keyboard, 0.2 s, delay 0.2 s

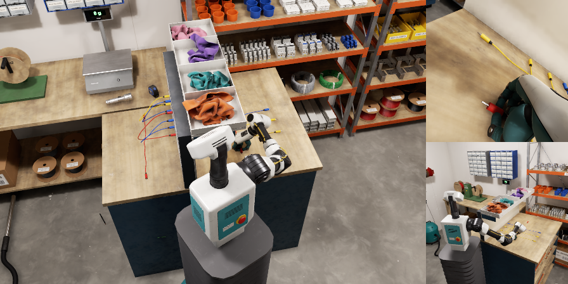R 104 1697 1494, -5 100 -6, -99 -5 -10, 0, tips 18 35 105, 19 57 107, 7 43 71, -9 40 63, -21 39 57. Base. Camera 1691, -2 73 68, 100 3 0

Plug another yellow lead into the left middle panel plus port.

> d16 r35 w12 e5 l4 middle 0 0 -2 ring -1 0 -2 little -1 0 -1
